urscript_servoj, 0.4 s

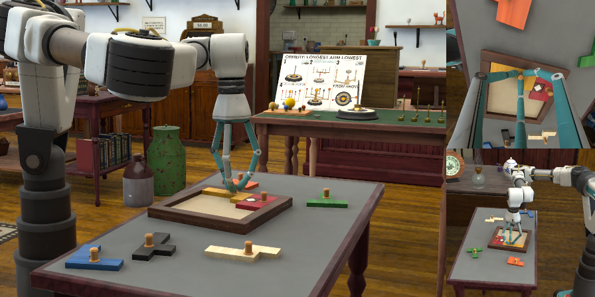R joints 84 46 -86 132 80 -94 128, 471 -121 838, 4 -3 -100, 75 -67 5, 12, tips 0 -12 199, 10 6 199, -11 7 199. Torso joints 282. Base. Camera 530 -1402 1166, -6 98 -19, 100 7 0
servoj([1.4710, 0.7996, -1.4950, 2.3083, 1.3880, -1.6465, 2.2269])
rq_move(237)
set_thumb([0.000, -0.012, 0.199])
set_index([0.010, 0.006, 0.199])
set_middle([-0.011, 0.007, 0.199])
set_torso([0.282])
set_base([0.000, 0.000, 0.0000])

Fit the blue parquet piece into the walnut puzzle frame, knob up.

servoj([1.5030, 0.8234, -1.4654, 2.3245, 1.4403, -1.6698, 2.2002])
rq_move(222)
set_thumb([0.000, -0.018, 0.199])
set_index([0.015, 0.009, 0.199])
set_middle([-0.015, 0.009, 0.199])
